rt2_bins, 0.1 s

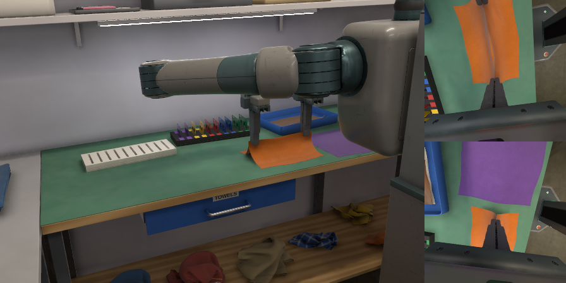R 463 -24 67, 0 -1 -100, -100 4 0, 2. L 470 178 66, 0 0 -100, -100 4 0, 2. Base. Camera -659 789 534, 87 -35 -34, -39 -92 -4

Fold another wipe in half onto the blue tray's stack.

0 128 128 136 128 128 128 246 128 128 136 128 128 128 252 128 128 128
